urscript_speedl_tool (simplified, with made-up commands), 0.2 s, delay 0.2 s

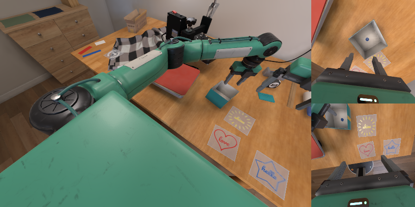R 431 294 214, 0 100 0, 78 0 -63, 110. L 436 435 418, 0 100 0, 99 0 -13, 60. Camera 632, 0 84 54, 100 0 0

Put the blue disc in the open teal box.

halt
